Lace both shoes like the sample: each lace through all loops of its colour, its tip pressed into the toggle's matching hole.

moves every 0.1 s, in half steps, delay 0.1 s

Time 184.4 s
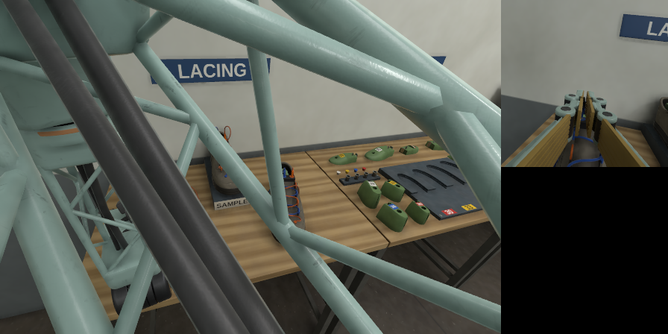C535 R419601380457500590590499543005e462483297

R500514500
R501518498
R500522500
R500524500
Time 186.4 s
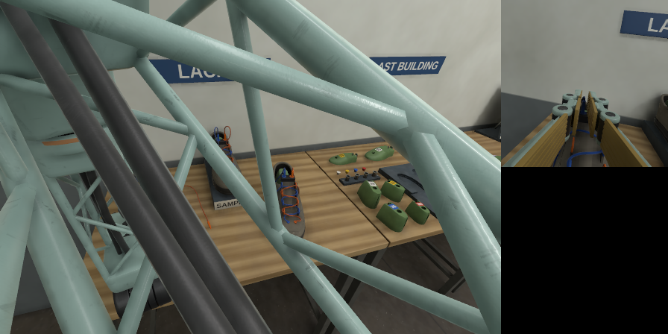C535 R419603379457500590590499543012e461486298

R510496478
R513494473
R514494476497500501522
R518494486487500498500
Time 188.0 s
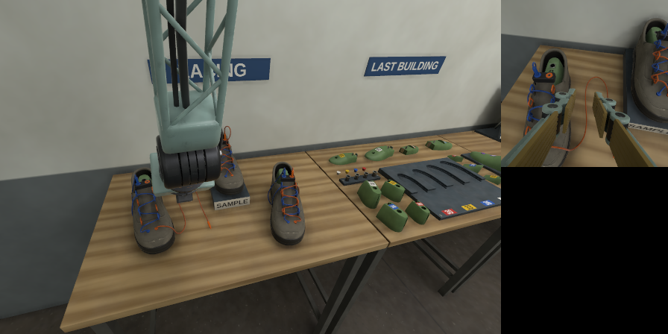C535 R450607379468572561592510537034e504438286

R553548510453498478500
R552554507454498476500
R545560504454498476500
R538564505458498476500
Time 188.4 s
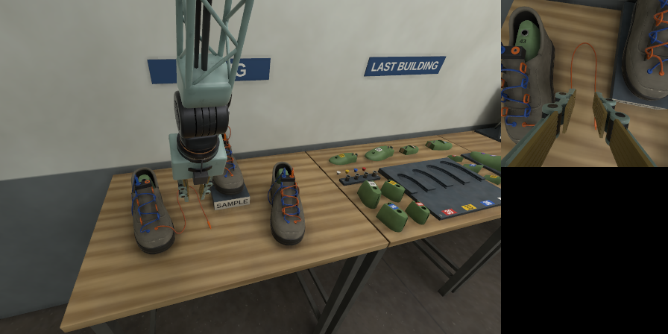C535 R461616381480592533594507535034e510441294

R527562504462496478500
R518556500470496479500
R509550500480498486500
R504538497489500490500
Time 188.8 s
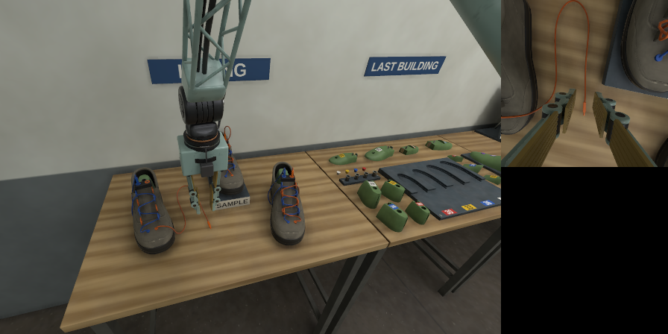C535 R468628382496600506593502536034e507455307

R503528499495500496500
R501520498
R500508500500500500500
hold
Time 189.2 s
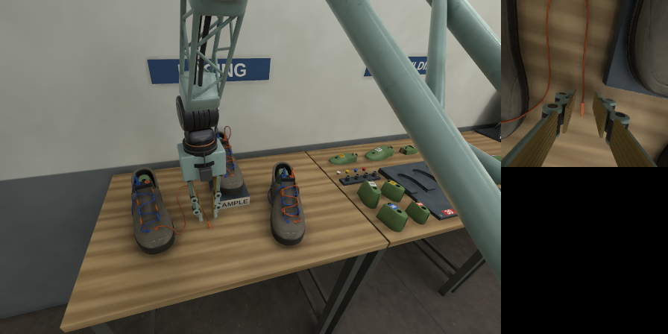C535 R468635381500600500593500536034e504462312

hold
R497510496500492500484
R495520496500484500500
R497522496500488500500
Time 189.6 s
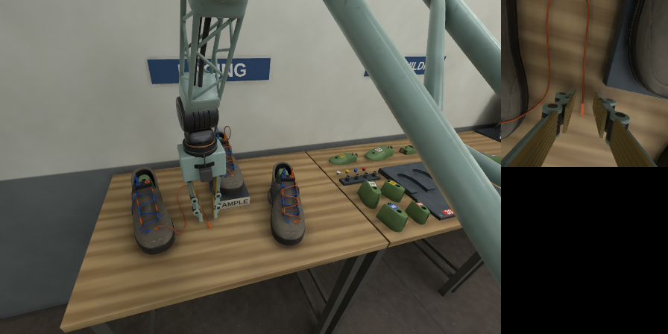C535 R468635381500600500593500538033e504463312

R498516499502494501479
hold
R500504500500500500500
R500502500
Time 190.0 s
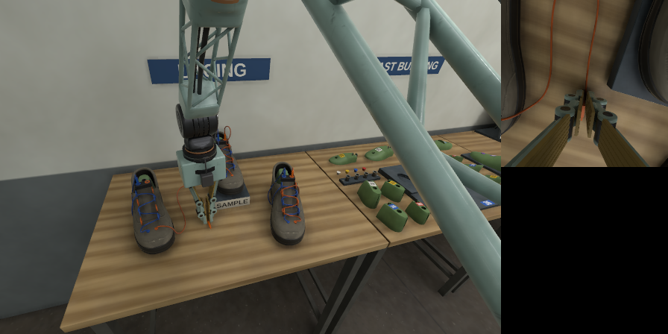C535 R468639381500600500590500544005e503464313

R501498498
R500478496502504501500
R500454487504510502500
R504442455505530503500
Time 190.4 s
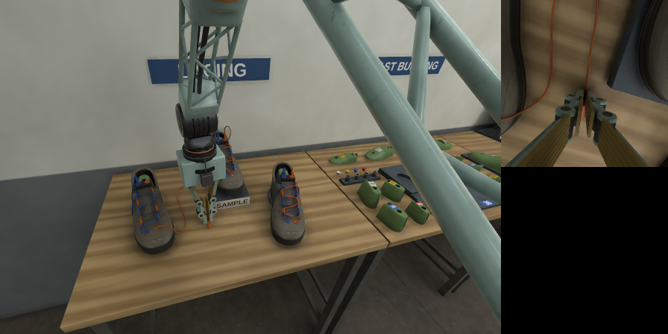C535 R468636380499600501591500542005e504460310

R507448428509550504500
R509458420510556502500
R508466426508552502500
R505474434504548500500
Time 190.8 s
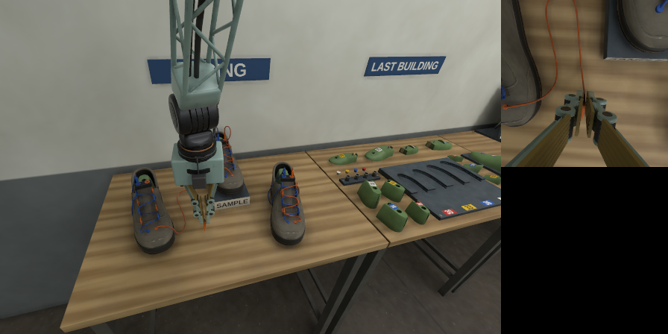C535 R469626368497600509599502513005e506448299

R502476444505544498500
R500476453506542496500
R497478459506542496500
R496478467506542496500
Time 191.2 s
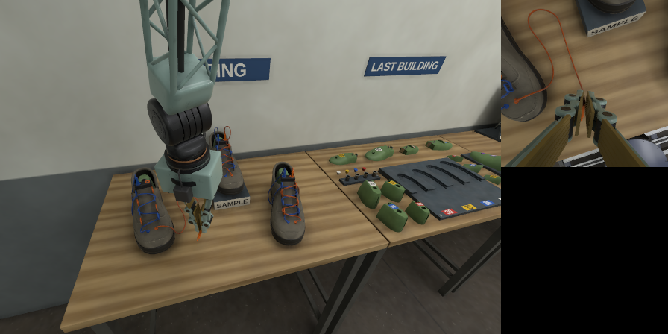C535 R470621355502599516597502476005e504438286

R488478479508542497500
R484480488507544494500
R476478495510550494500
R466474506511556492500
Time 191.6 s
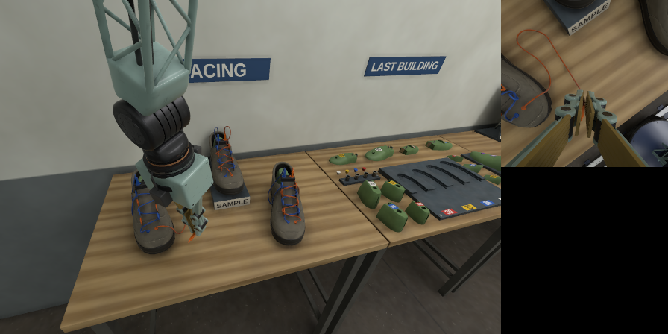C535 R468616350508598519587503450005e500436281

R457470517511562490500
R449470529510568487500
R443474537510570487500
R436480536510566485500
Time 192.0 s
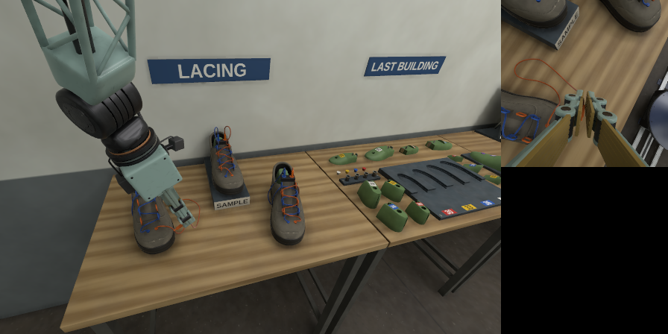C535 R459610353523595519556503417005e491440279

R433494528509558486500
R434512517507546490500
R440524509505532494500
R448528502503520495500
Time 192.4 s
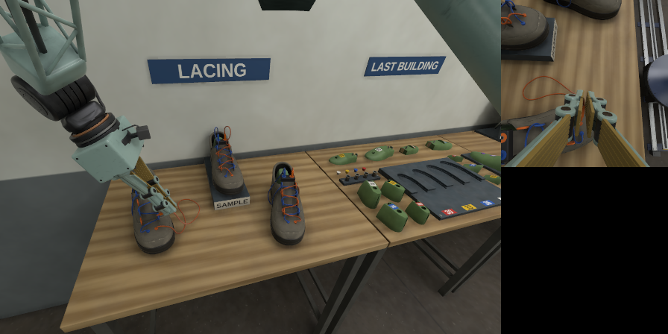C535 R446608359539592510516504401005e476455286

R462522500501512498500
R482514500502506501500
hold
hold
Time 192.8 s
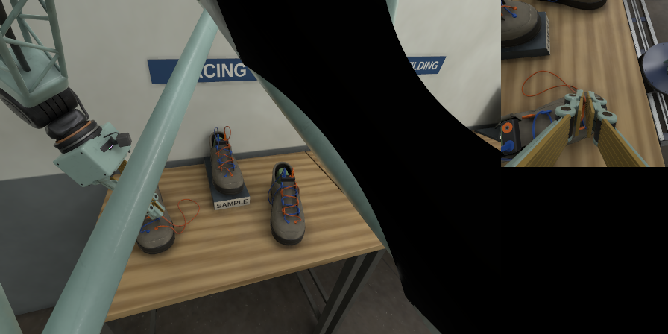C535 R438612359543590506505505400005e469465288

R500498500
hold
R498500499
R492506498
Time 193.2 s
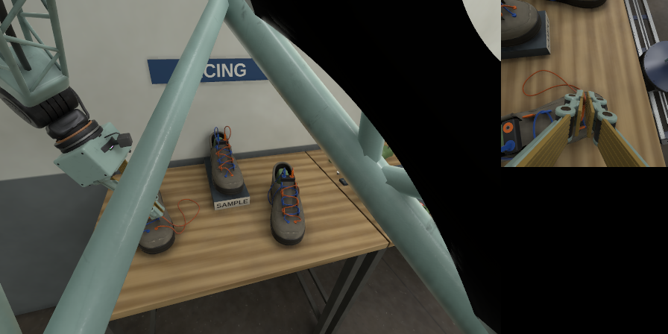C535 R438612359542591507505505400005e469464288

R484514497
R479516499
R477516498501500503500
R479514499501500507500
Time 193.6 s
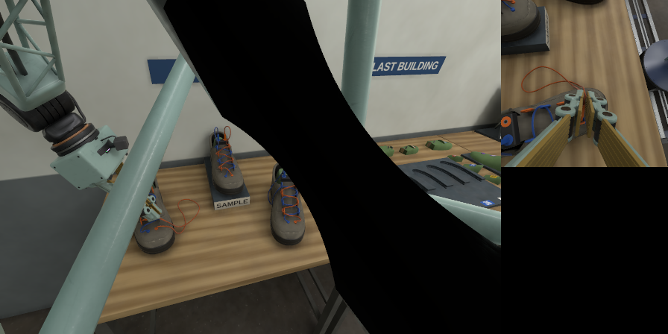C535 R435614359542590506505505400005e467467288

R480514500500500509500
R487512500499500517500
R496510500498500528500
R503506499499500535500
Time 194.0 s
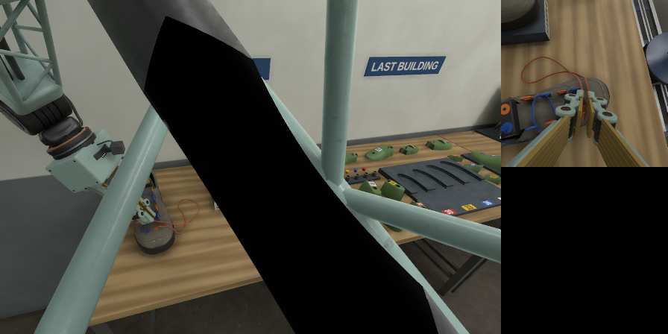C535 R430617359537593506505505400005e467467288

R504504500499500535500
R502502501499500526500
R501498503498500513510
R499498502499502502505
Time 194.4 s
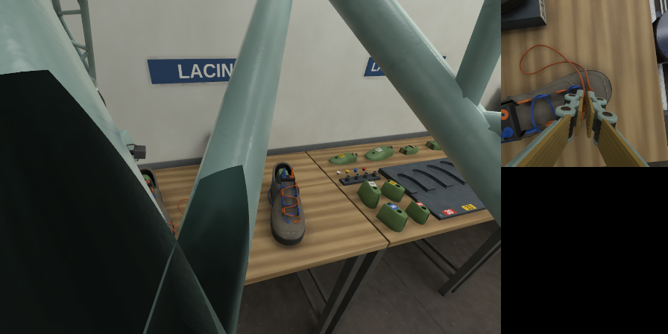C535 R431619359516598506504506400005e477457289

R500500500
hold
R500500500500498500500
R500486500500490504500
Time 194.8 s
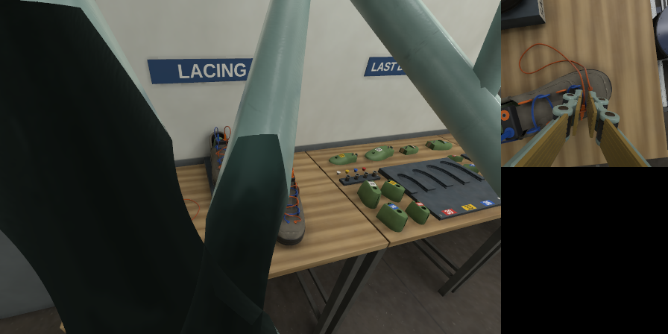C535 R431618359515599506503505400011e478457289

R500468500503478508513
R495460497503472512500
R483470494500468513500
R468484494500466513500
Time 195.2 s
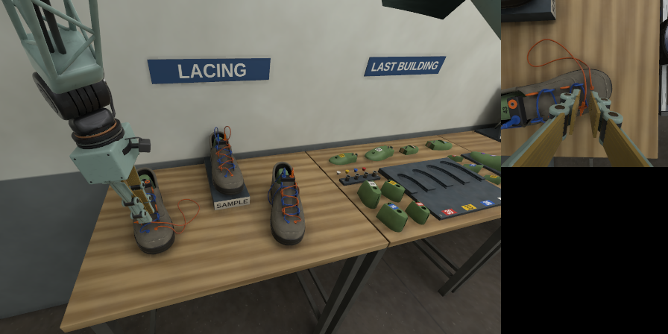C535 R430613358508599509519508402024e483450285

R454494489500466513500
R457506488499474511500
R470518493498482508500
R486528498499490506500
